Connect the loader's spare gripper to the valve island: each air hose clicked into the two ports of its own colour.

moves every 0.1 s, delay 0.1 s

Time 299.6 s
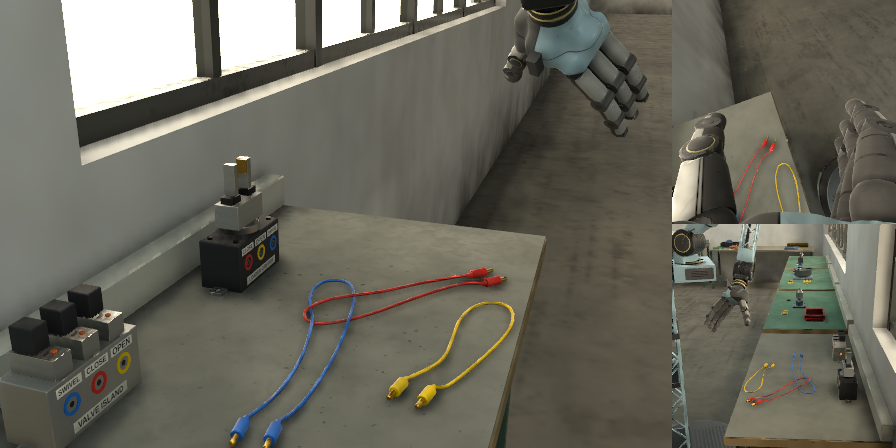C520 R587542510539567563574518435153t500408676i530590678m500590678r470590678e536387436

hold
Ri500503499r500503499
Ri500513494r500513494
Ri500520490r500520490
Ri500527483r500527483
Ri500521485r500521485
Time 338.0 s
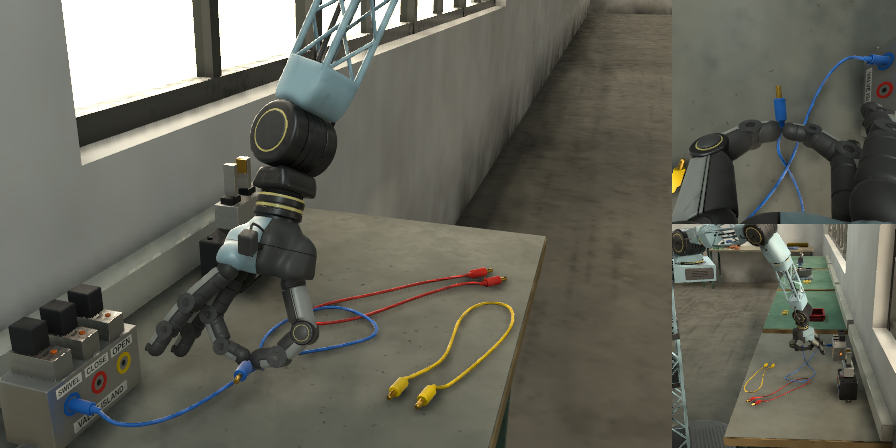C520 R476611441478588457406493534000t500484659i530605671m500508660r470602672e542450483

R522492537495517502500m500494497r500499501
R521493537495517502500i500499501
R520495538495517502500m500495497
R518495538496517502500
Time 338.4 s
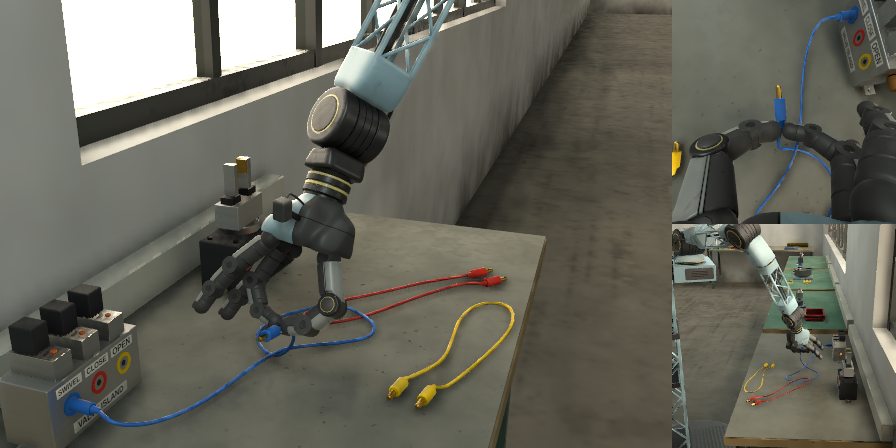C520 R484608456466584459418494557000t500484659i530602673m500508660r470602673e564451495

R517496538496517502500i500501500r500501500
R516497537497517501500
R515498536497518501500
R513499535498518501500m500494497
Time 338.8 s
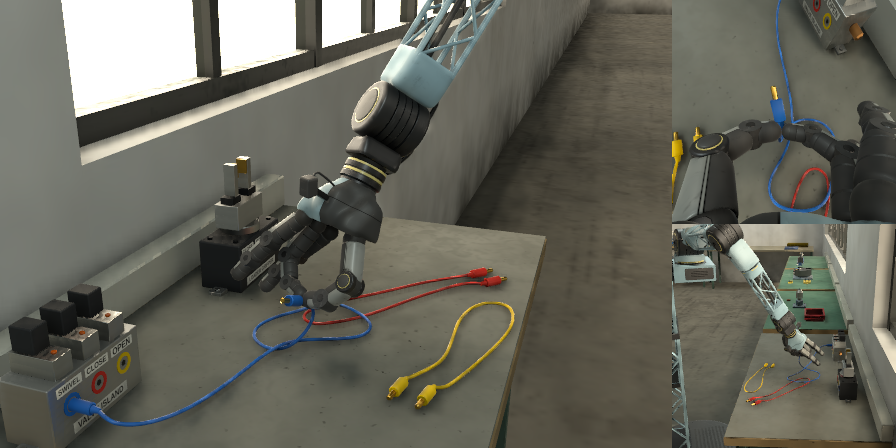C520 R492606474453581466437497578000t500484659i530603673m500507660r470603673e587454502

R513500535498518501500i500500499m500495498
R512500536499518501500
R511500537500519500500r500500499
R511501537500519499500t500505497i500498501m500494497
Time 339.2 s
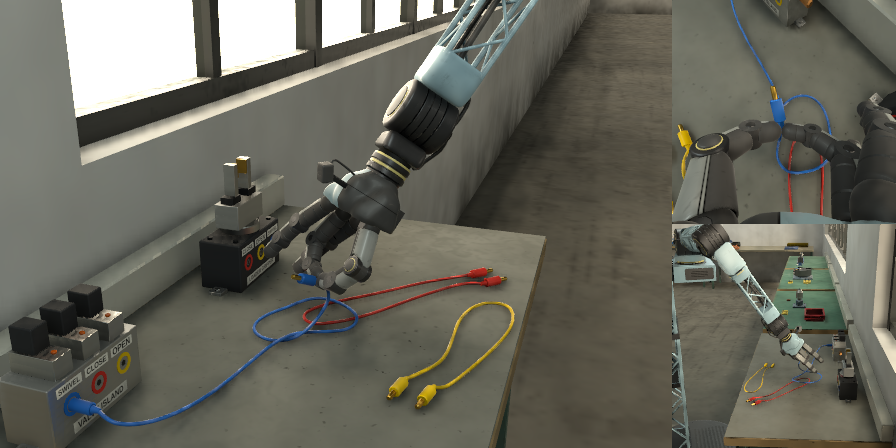C520 R496606487445580476456498590000t500484659i530602672m500507660r470603673e598456504

R510502536500518499500i500496503m500493497r500497501
R509503537500518498500t500506496i500494503m500492496r500495503
R508503539501517497500t500507496m500491495r500494503
R506503540501517496500i500496501m500490495
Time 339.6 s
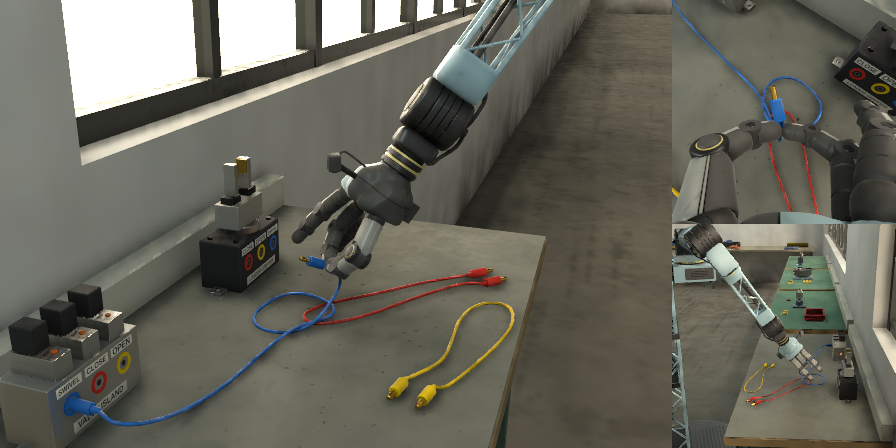C520 R500608505443582492484499599000t500484659i530597675m500507660r470598675e605456504

R505504540501517494500i500498501r500497501
R504505540501516493500
R502506540501516492500t500508495
R501507539501516491500
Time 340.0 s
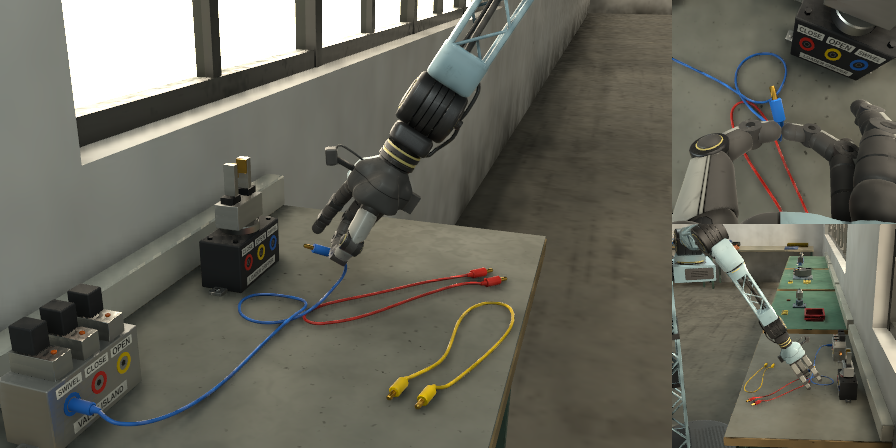C520 R503610520449586503505499600000t500484659i530595676m500507660r470595676e598453503

R499506538501516491500
R496507534501516491500
R494506530500517492500
R491505525500517494500
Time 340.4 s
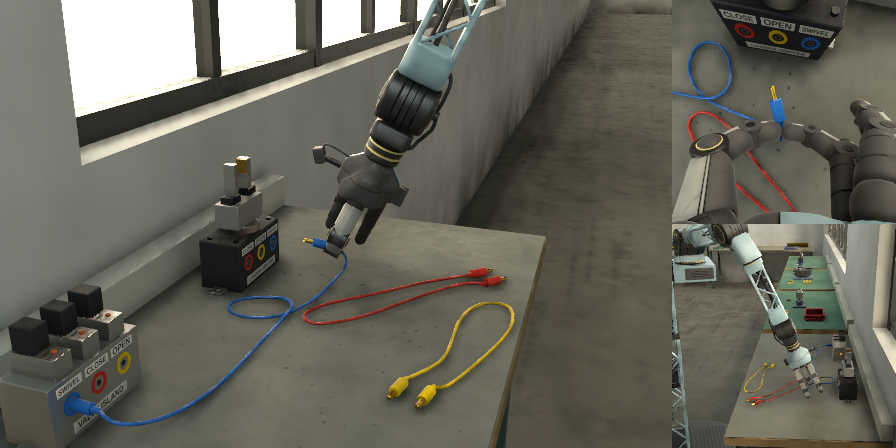C520 R503613536461591513528498596000t500484659i530595676m500507660r470595676e578448499

R489505518500516495500
R487506512500513497500
R485505507500509498500
R488505504
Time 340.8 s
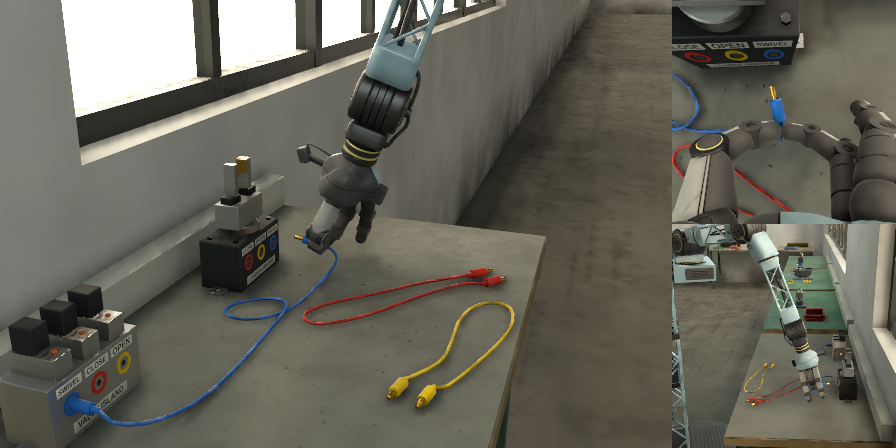C520 R498616543470593519547498588000t500484659i530595676m500507660r470595676e557448491

R492502502501502499500
Rt500507496i500499500m500492496r500499501
Rt500505497m500495497
Ri500503499m500495498r500503499
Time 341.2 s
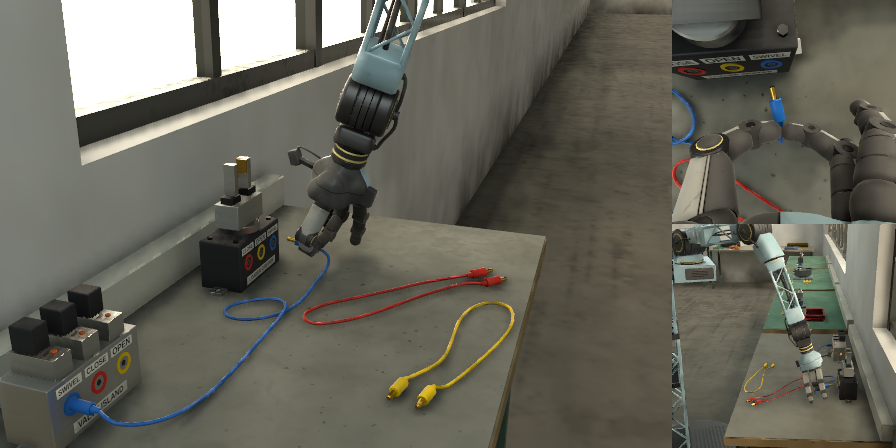C520 R496617544471594520550496587000t500484659i530594676m500507660r470595676e550450488

Ri500506498r500505497
R498501500499501498500i500506497r500506497
R496502500498503495500i500504498
R493503500498504494500r500503499
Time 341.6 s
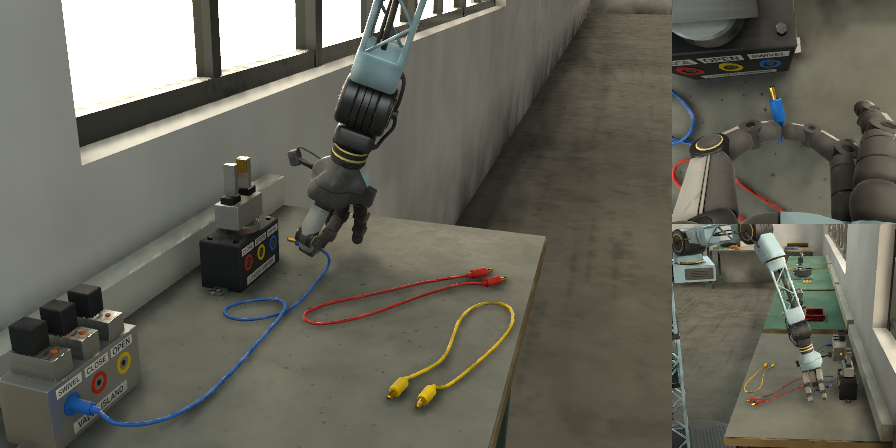C520 R496617544473594519550497586000t500484659i530600674m500507660r470600674e548450487

R492502500498504494500i500500499m500494497r500501500
R495501501498504495500t500506496i500497501m500493496r500497501
R496500501499503496500t500507496i500496502m500492495
Ri500496502m500491495r500496502
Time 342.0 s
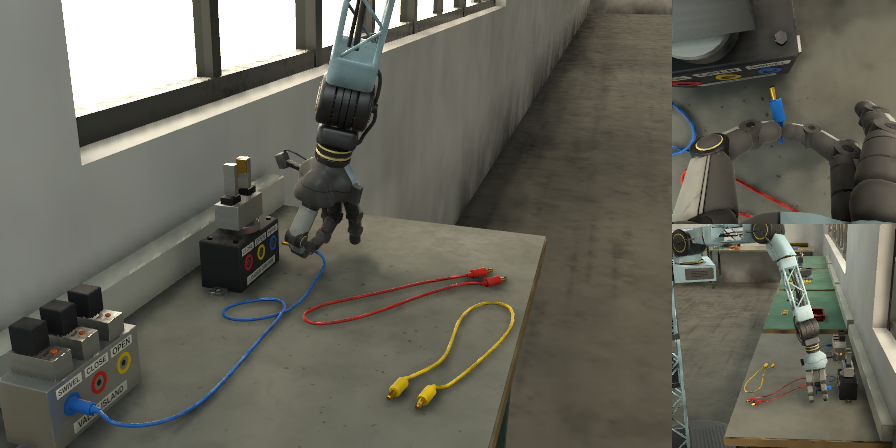C520 R494618545482597517555495583000t500484659i530599674m500507660r470599674e532453476

Ri500496502r500497502
Rt500505497m500494497r500496502
Ri500501500m500495498r500500499
R498500500i500504498r500503498
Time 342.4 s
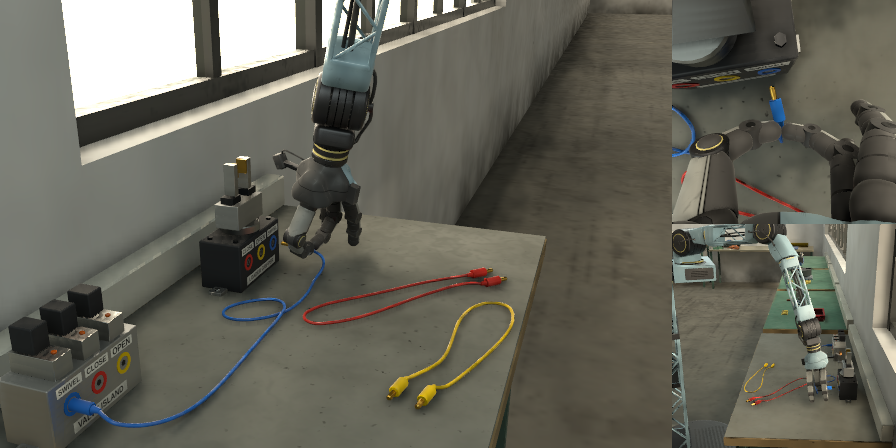C520 R493618545483597518556495583000t500484659i530596676m500507660r470595676e529454474

R493500502i500505498r500506497
R490500504i500504498
R490501504
R493501503
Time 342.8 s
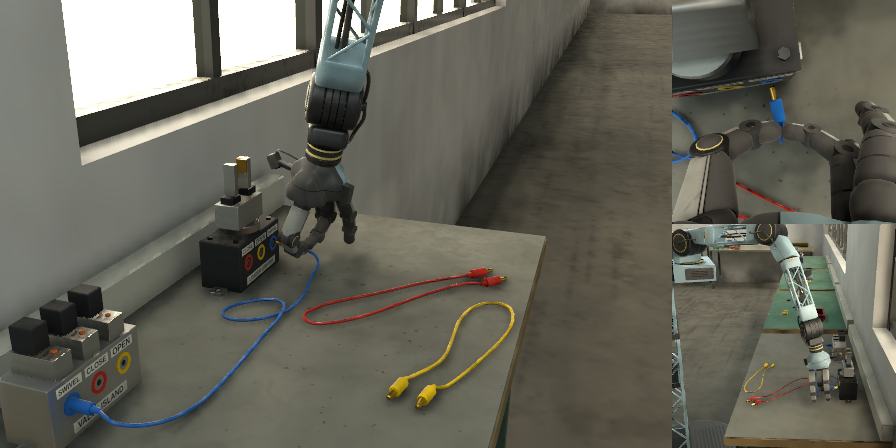C520 R491618546483597518556494583000t500484659i530601674m500507660r470600673e527455473

R495500501i500502499r500502499
R496499501
R498499501
hold
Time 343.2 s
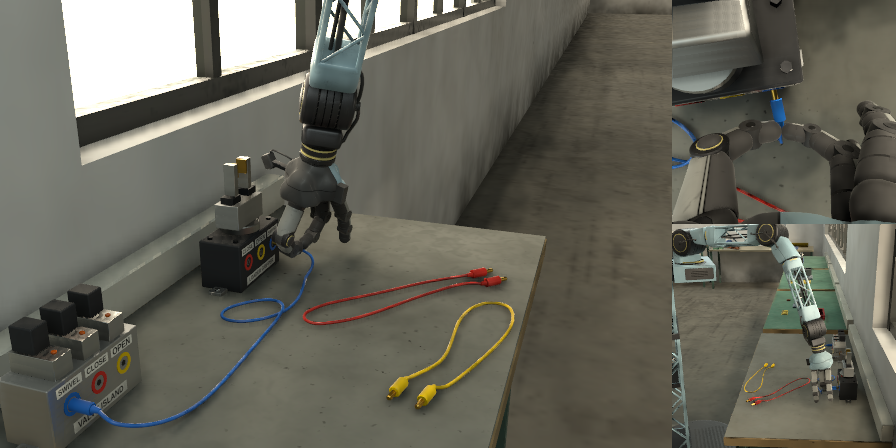C520 R489618547483597518556494583000t500484659i530602673m500507660r470602673e525457471

Ri500499500m500494497
Rt500506497i500497501r500497501
Rt500505497i500497502m500495497r500497502
Ri500498501m500494497
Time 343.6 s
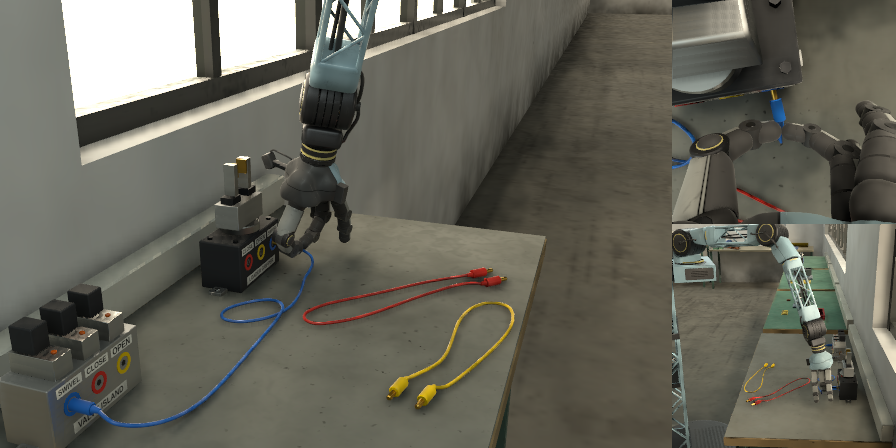C520 R489618547483597518556494583000t500485659i530600673m500507660r470600673e526457471

R498498499500501499500t500506496i500497502m500493496r500497502
R498497498500502498500i500497502m500492496r500496502
R498498498501501501500t500507496i500497501m500491495
R499499499502499504500t500508495i500497501m500490494
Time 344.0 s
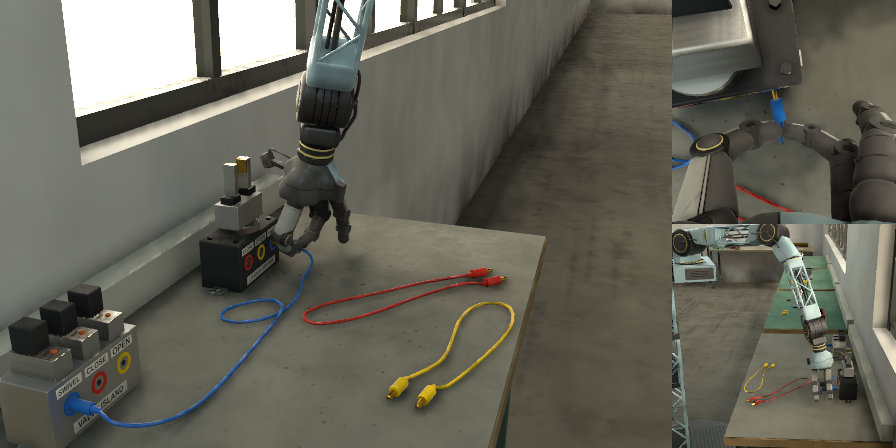C520 R488618546484597518557494582000t500485659i530597676m500507660r470597676e524457470

R501499501502498506500m500490495r500498501
R502500501502497506500
R501500500503497506500m500490494
R502500500503498506500
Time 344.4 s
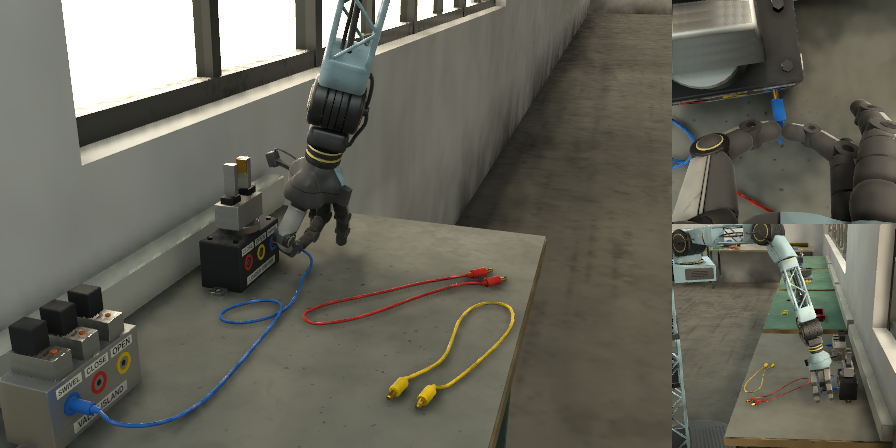C520 R488618546477595521554495584000t500484659i530595676m500507660r470595676e532454476

R502500499502498507500
R500499500502498506500
R497498501
R493498502
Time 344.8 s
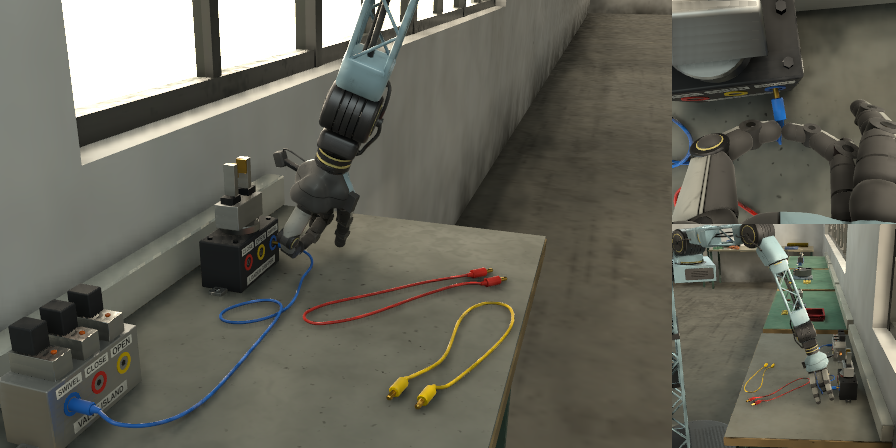C520 R488618546469592524552496585000t500484659i530595676m500507660r470595676e546453486

R489498503
R487498505500500501500
R487499505
R484498505
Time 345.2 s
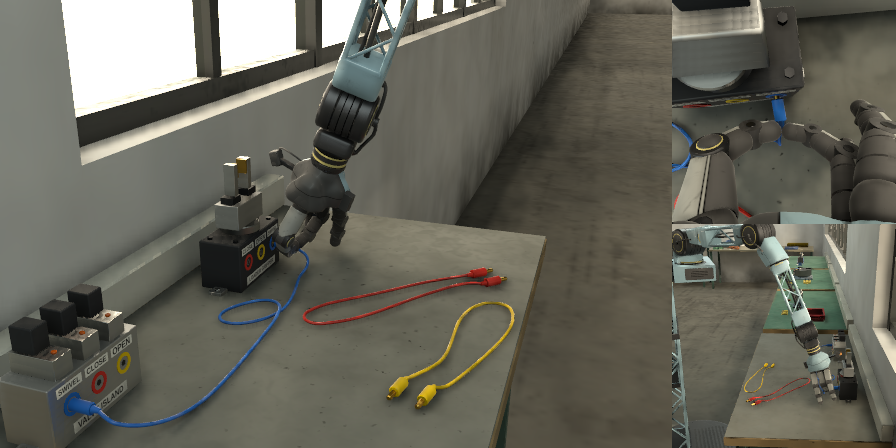C520 R486618547469592523552496585000t500484659i530595676m500508660r470595676e545455486

R481497507
R482499507
R482498507501500501500
R484498507
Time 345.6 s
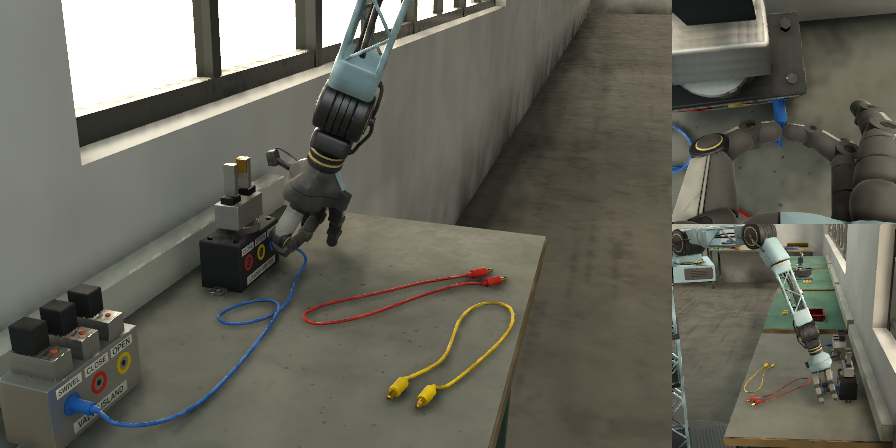C520 R485618547469592523552497586000t500485658i530595676m500508659r470595676e543456485

R489498506
R493498504
R497498502
R500498501
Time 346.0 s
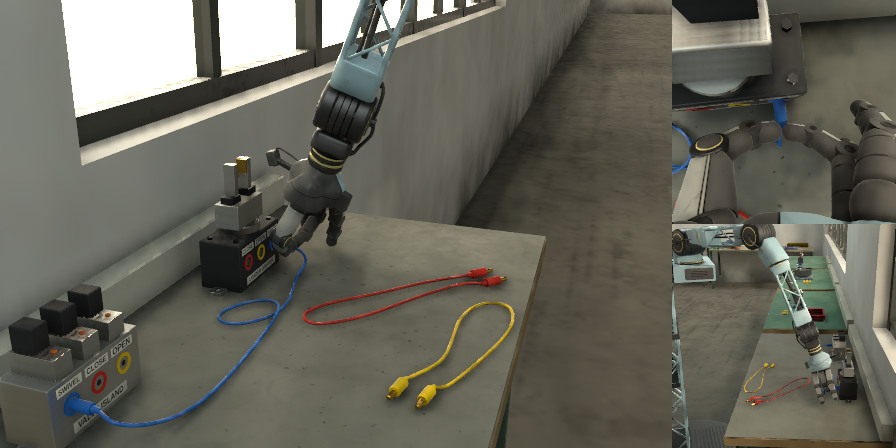C520 R485618547468592523551496586000t500485658i530595676m500508659r470595676e545455486

R501498500
R501499500
R501499500
hold
hold
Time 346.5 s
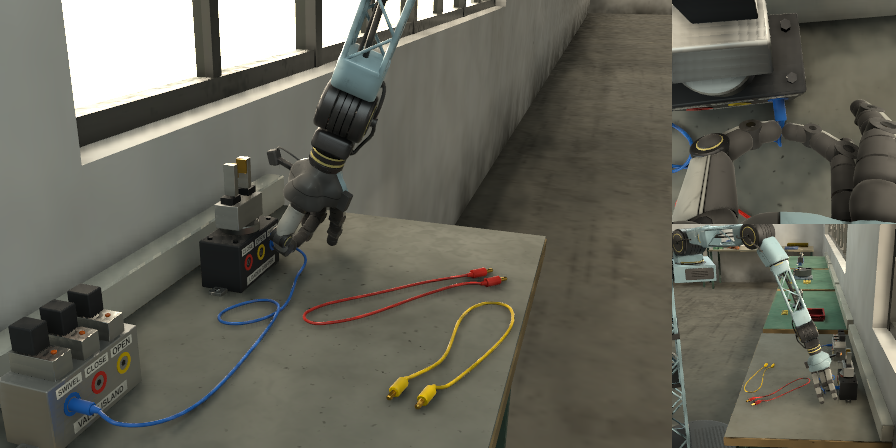C520 R485618547468592523551496586000t500484659i530595676m500507660r470595676e546455486

R500500501m500490495r500501499
Rt500503496i500510495m500497497r500510495
R501499501t500497499i500520489m500507500r500519489
R501497499t500493500i500522486m500513501r500521487
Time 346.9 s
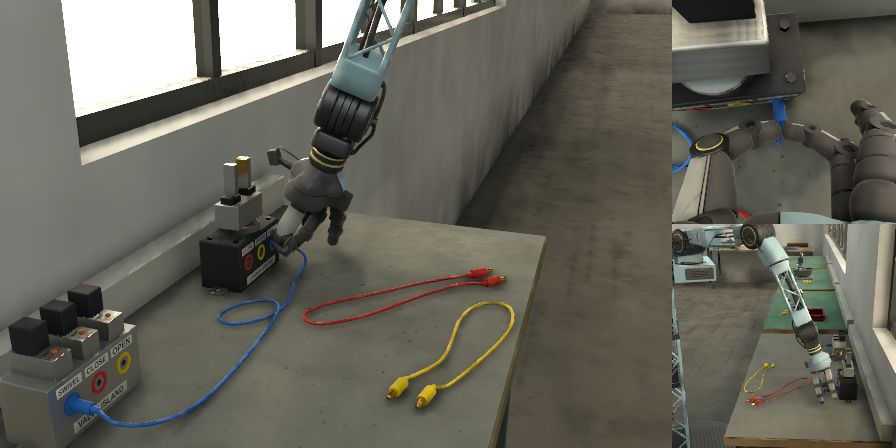C520 R485618547468592523552496586000t500484659i530597675m500507660r470597675e546455486

R502491498500502500500t500493500i500516489m500514501r500518488
R502485497500504501500t500495499i500512490m500508501r500513490
R503481497500508501500t500498499m500503500
R505481497501513501500
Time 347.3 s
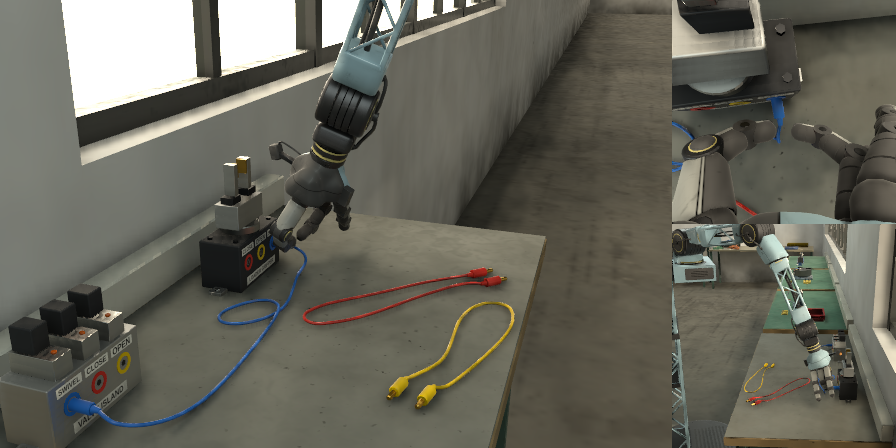C520 R486613547468591525555496583020t500477658i530622659m500520660r470622659e547449486

R507484497502516500500
R510489496503518500500
R514493497505518500500e506490501
R519496496506518500500e514494507
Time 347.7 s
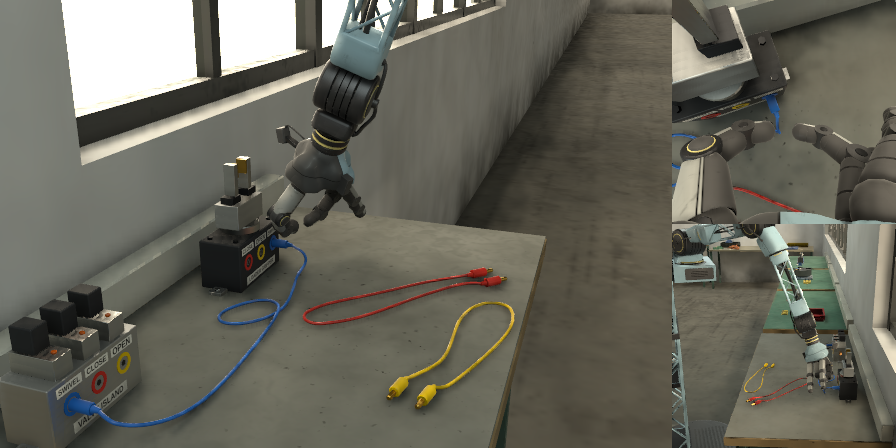C520 R488608546473590533571495570021t500477658i530624657m500520660r470624657e545443484

R521497496506518500500
R521498495506518500500
R521500494505518500500
R523500495505518500500
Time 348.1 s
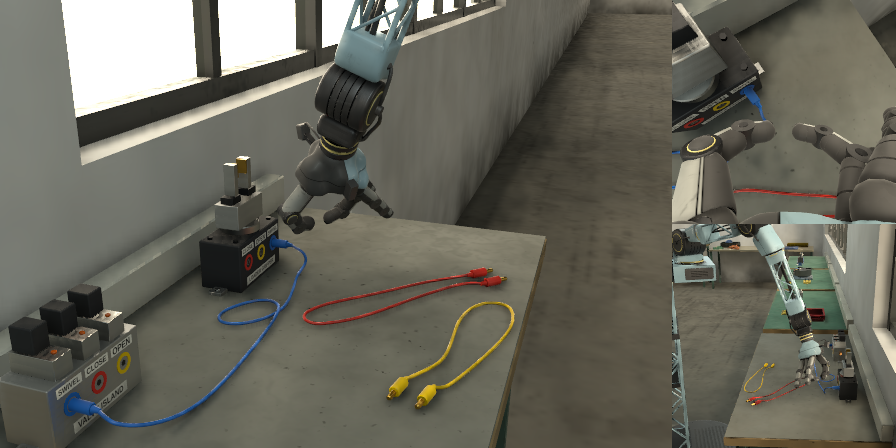C520 R497606545483587547587490549021t500477658i530624657m500520660r470624657e550441486

R523500496504519500500
R522500495504519499500
R521501494503519499500
R521501494503518499500e497504499
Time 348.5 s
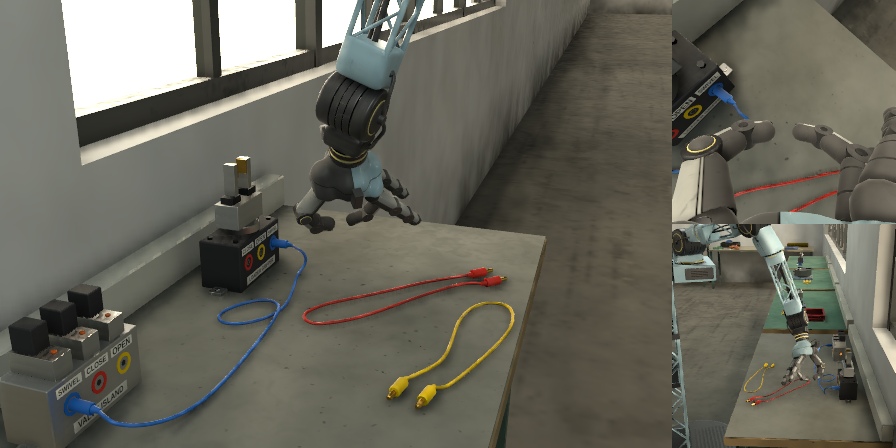C520 R506606543497584555597489523021t500477658i530624657m500520660r470624657e549442486

R521501495502519500500
R521500494502519500500
R520500494501519500500
R520501493501519500500
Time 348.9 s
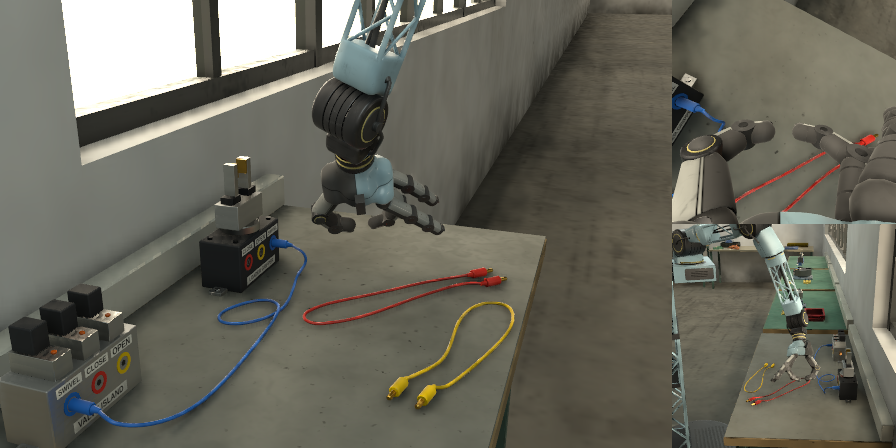C520 R516606541513582556599489493021t500477658i530624657m500520660r470624657e549443486

R522501494501519500500
R523501494500519500500
R523502493500519500500
R524502493500519501500
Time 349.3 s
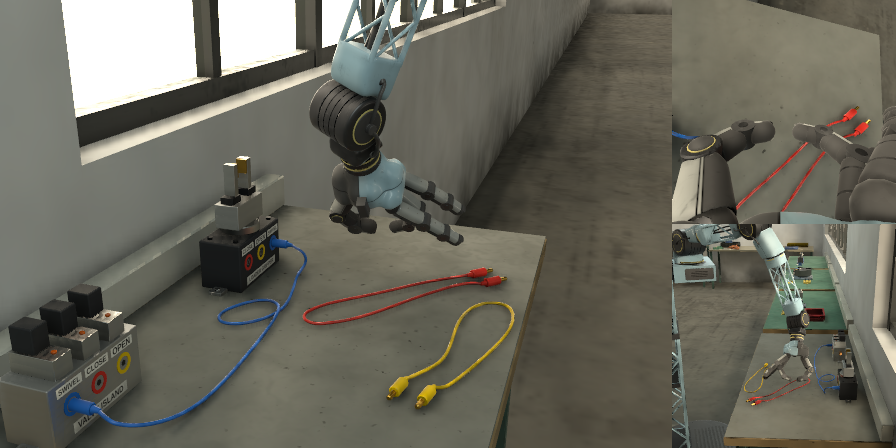C520 R525606538526581552595489469021t500477658i530624657m500520660r470624657e550444486

R525502492499518501500
R526502492498518502500
R528504492498518503500
R529504492498518503500
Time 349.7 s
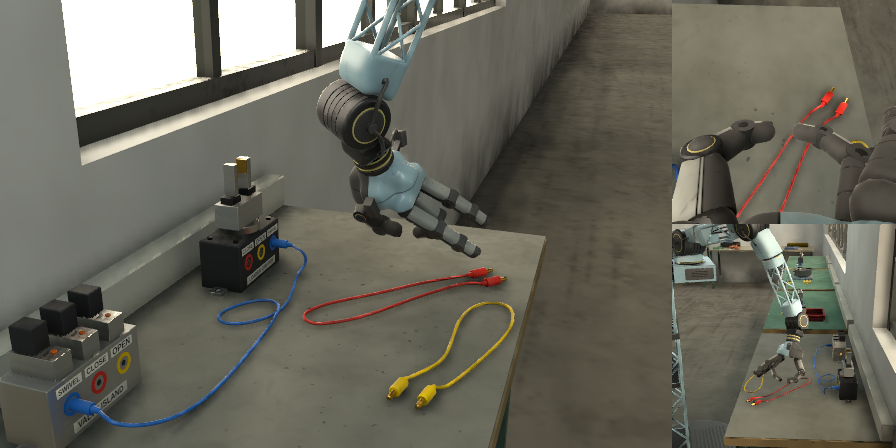C520 R535607535537583543583491446021t500477658i530624657m500520660r470624657e554445489

R528505491497518503500
R527505492497519503500
R524506493498519503500
R519506495498518503500e521507510
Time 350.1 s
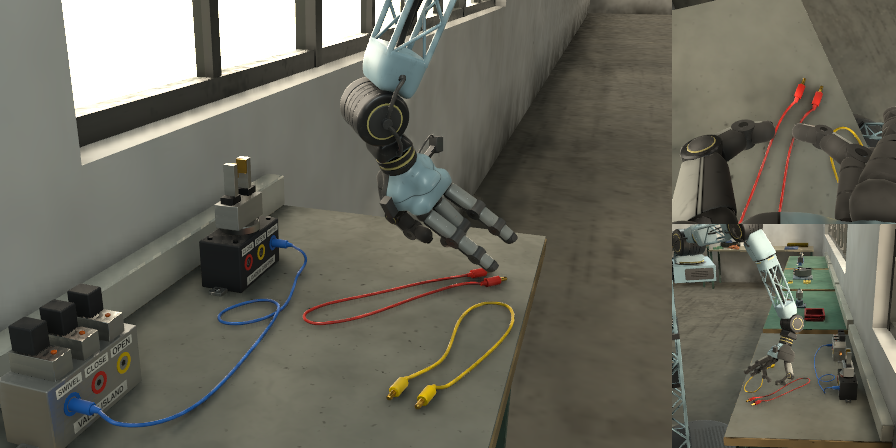C520 R547609531543586530566493426021t500477658i530624657m500520660r470624657e562445493

R514506497499517502500e519508509
R510506499499515501500
R508507501499511500500
R505507501500507500500
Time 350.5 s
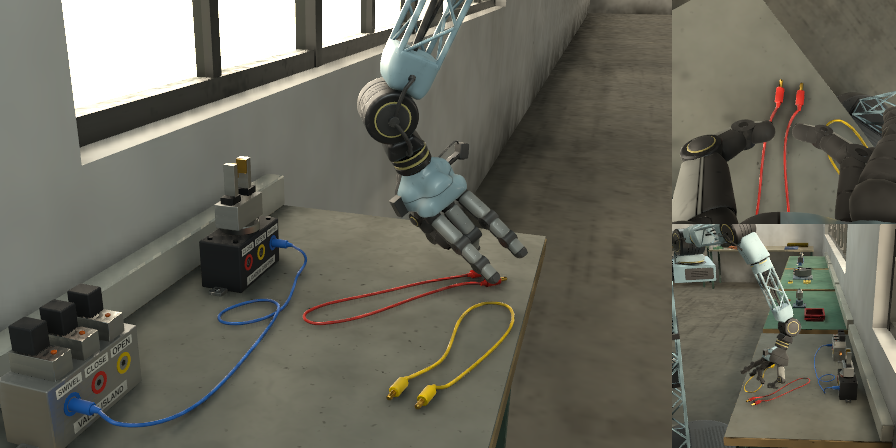C520 R554612529546587518546493412021t500477658i530624657m500520660r470624657e569448496

R503504501
R502502500500501500500
hold
R500500500
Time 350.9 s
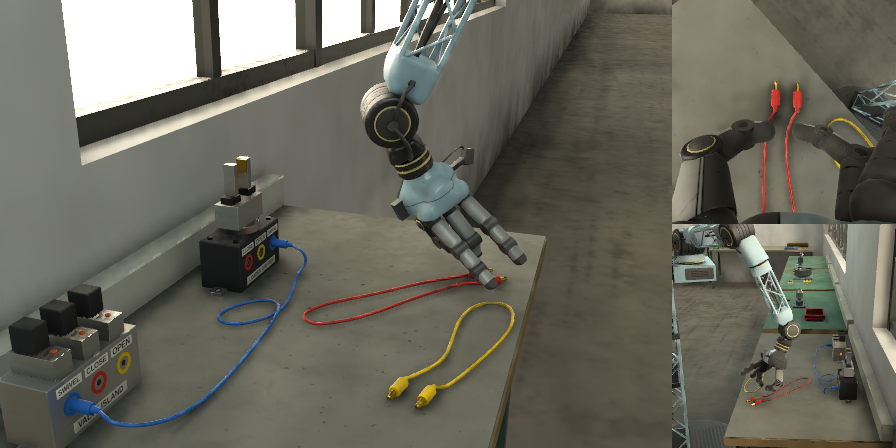C520 R555614530547587514540493409021t500477658i530624657m500520660r470624657e570451497

R500501501
R503507504
R507514508
R511520512500499500500
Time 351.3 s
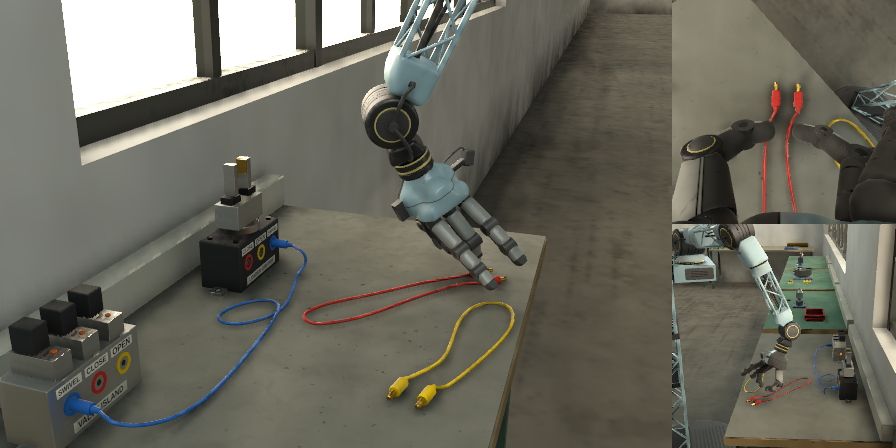C520 R556615530547587514540493409021t500477658i530624657m500520660r470624657e571452497

R511522513
R508521508
R503516503t500503500m500498500
R500510500t500506500m500495500
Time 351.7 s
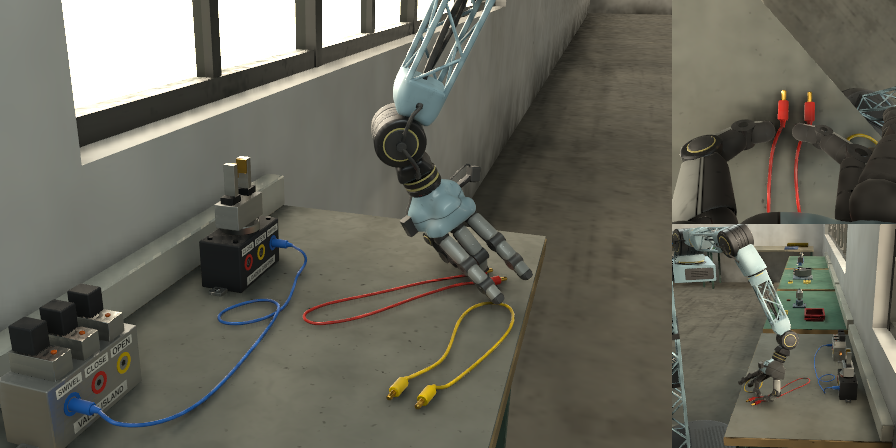C520 R560625535547587514541493409021t500477658i530624657m500520660r470624657e572462499

R500506500t500506500m500495500
Rm500495500
Rt500503500m500495500
Rt500503500m500495500
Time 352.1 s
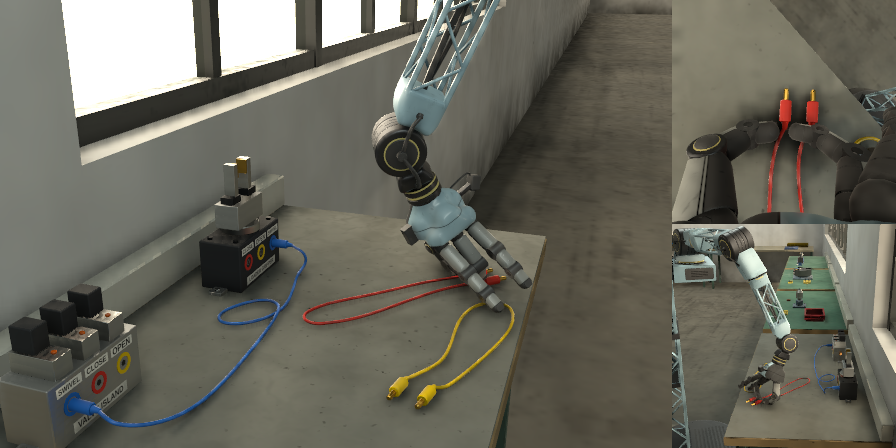C520 R560627535547587514541493409010t500482657i530624657m500516660r470625657e572463499

Rm500495500
R500501499t500503501m500495500
Rt500503501m500499500
Rt500504500
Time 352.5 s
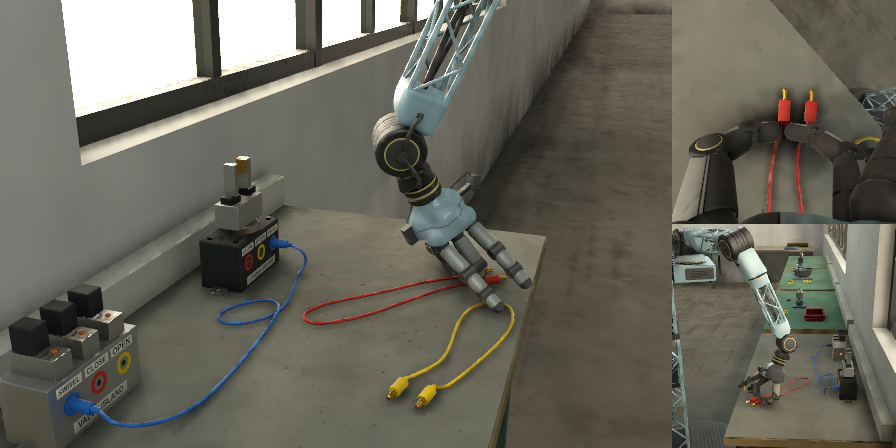C520 R560627535547587514541493409003t500485658i530624657m500511661r470625657e572463499

Rt500505500m500501499
hold
Rt500500499i500500501m500496498
R500498499t500502498i500497503m500491496r500497503
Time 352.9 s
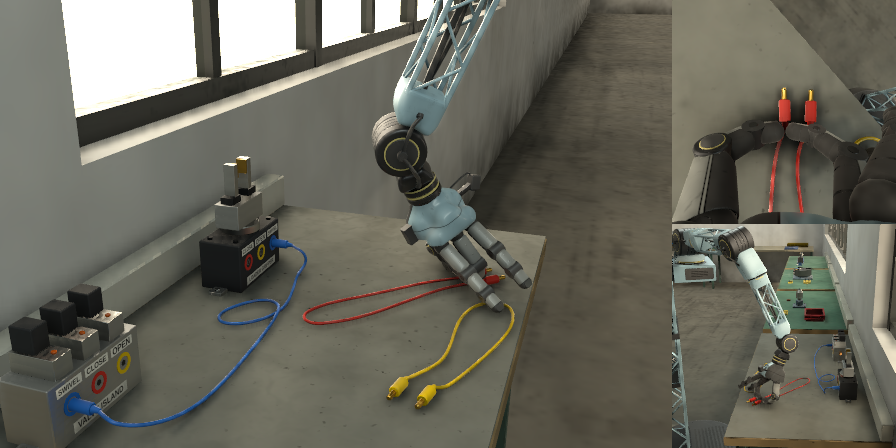C520 R560627535546587515541493409002t500488658i530624657m500513661r470625657e572463499

R500493499t500504497i500493506m500488494r500493506
R498484499t500504497i500493506m500490495r500492506
R497478498t500503498i500492506m500493497r500492506
R496477498t500502498i500492506m500494497r500492506
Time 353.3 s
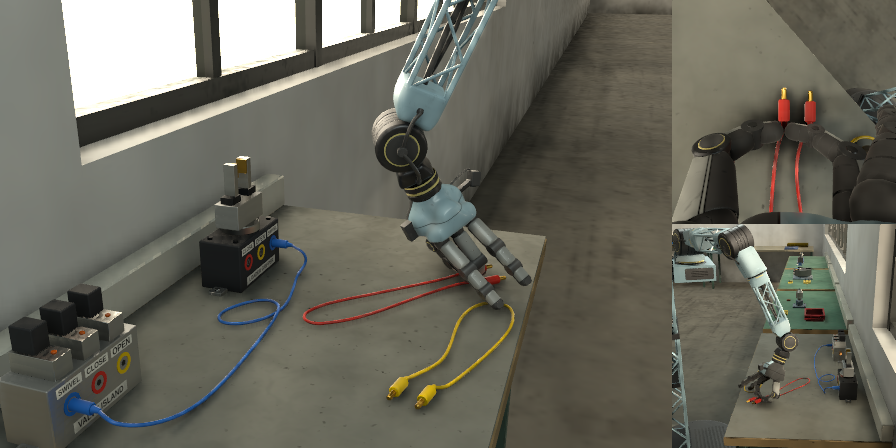C520 R560624535547587514541493409001t500487658i530619661m500511661r470618662e572460499

R496483498i500492506r500492505
R497490499t500503498i500492505r500492505
R499497499i500493505r500493504
Ri500495503r500494504
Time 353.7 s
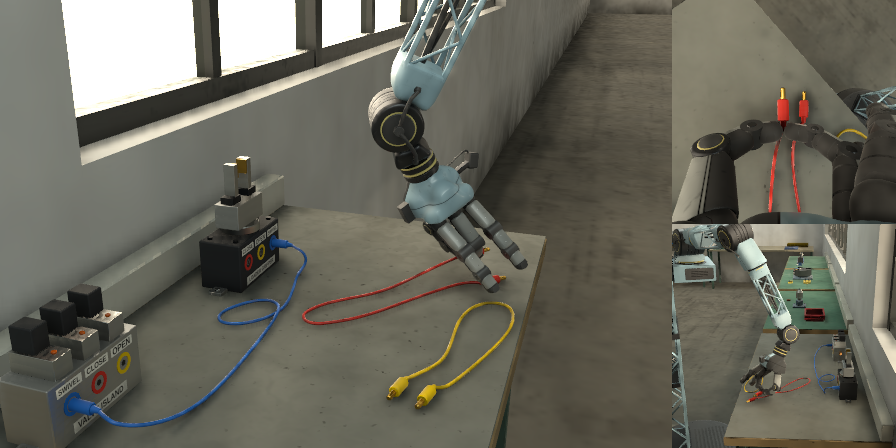C520 R558617534546587515541493409001t500486658i530610668m500510660r470608669e572454498

Ri500496502
R500499500500499500500
R499497499500497500500
R497494499500494499500
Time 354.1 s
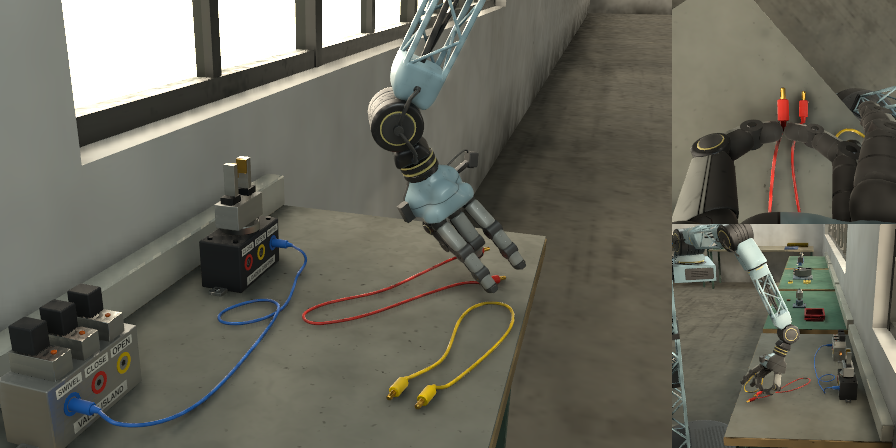C520 R558616534547587515542493409001t500486658i530604672m500510660r470603673e572453498

R492493498501490499500
R485493497502486499500
R475493495503484498500
R467493493503483497500
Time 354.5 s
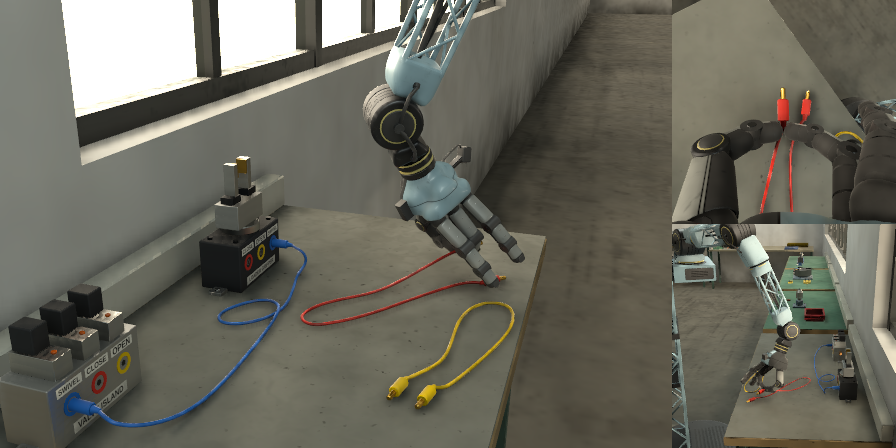C520 R554614534545586524556494417001t500486658i530603672m500510660r470603673e565449495

R460492492504483496500t500504498i500498501m500494497r500499500e465497484
R456493490505484496500e465499483
R453493489506485497500i500496502r500498501
R453494488506486497500i500496502r500496502
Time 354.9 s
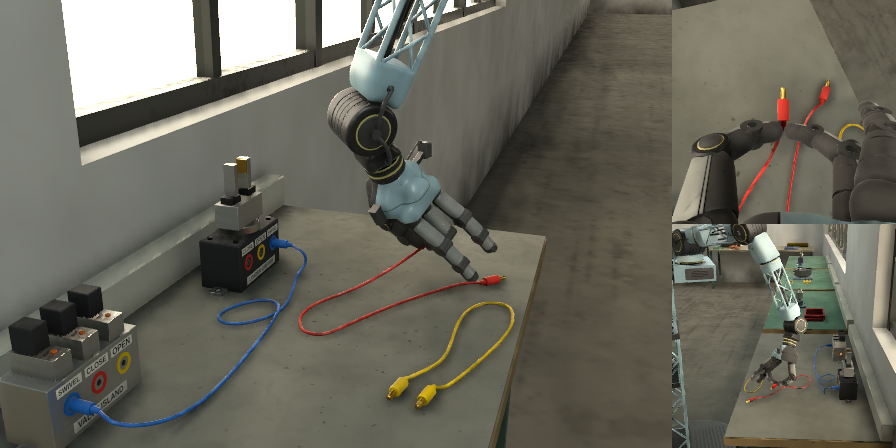C520 R539611531542583537572495431001t500486658i530602672m500510660r470601673e555448490

R453494486505486497500t500503498i500498501m500495497r500498501
R454494484505486498500i500501500r500501499
R455495483505485499500i500502499
R457496481505484499500
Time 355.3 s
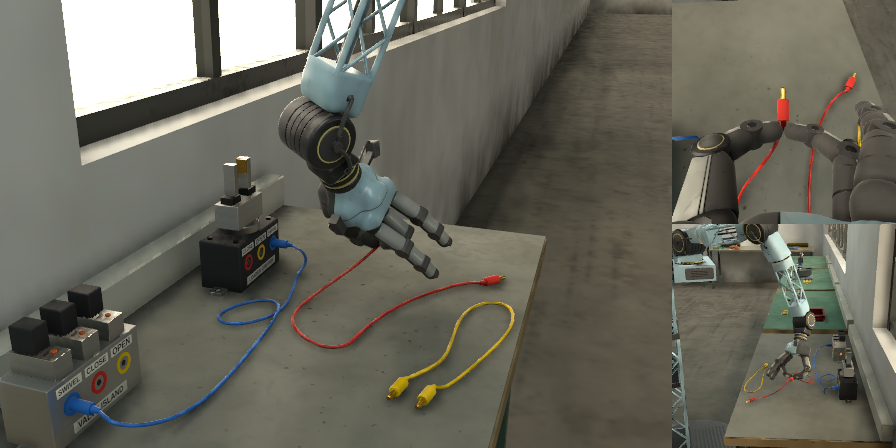C520 R517608526535578553586496449001t500486658i530601674m500510660r470600674e536448479

R459496479504484499500i500501499r500502499
R461496478504484499500e477499480
R463497476503483500500e480500482
R465499474503483500500
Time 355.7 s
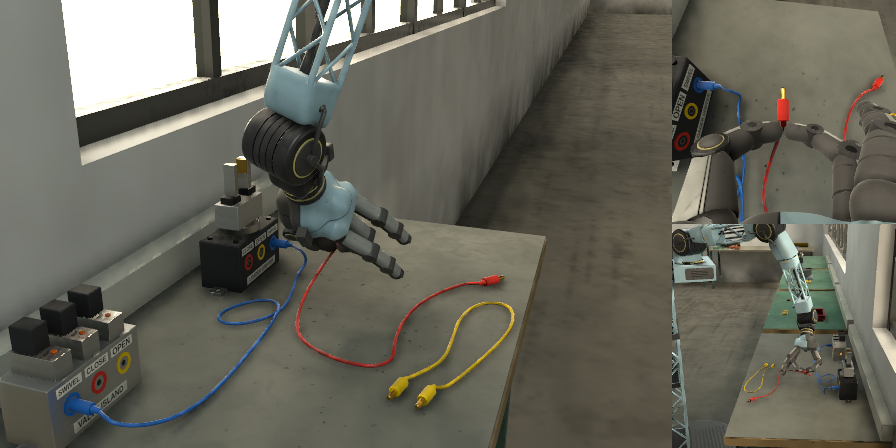C520 R499606517522574564595497470001t500486658i530601673m500510660r470602673e526448470

R467498473502482500500
R469499471502482500500i500499501r500499501
R471499470501482501500
R473501469500483501500
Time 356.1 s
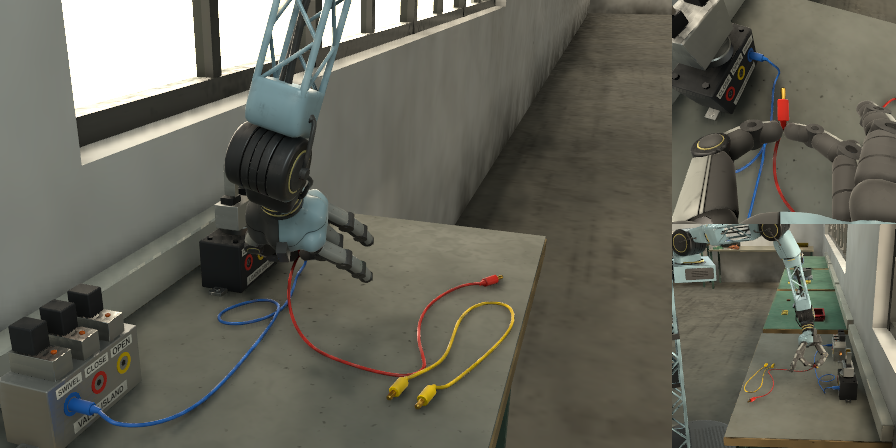C520 R486606507507572569600498492001t500486658i530602673m500510660r470602673e520447464

R474500468500483500500
R475501466499482500500r500499500
R476501464499482500500e492499490
R478502463498483500500t500504498i500498501m500493497r500498501
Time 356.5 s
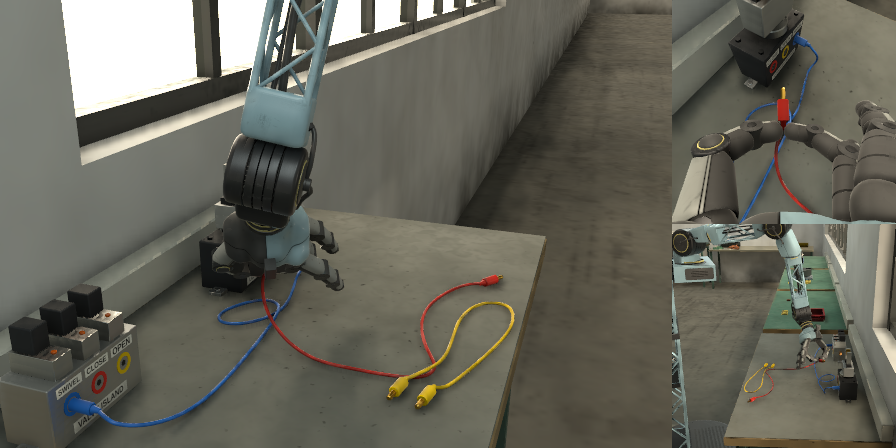C520 R475606494490572568599498517001t500486658i530601674m500510660r470601674e515446458

R480503461497483499500t500505497i500497501m500492496r500497501
R481503459497484499500i500496502r500496502
R483503457497484499500t500506497i500496502m500491495
R485504456496485498500r500498501
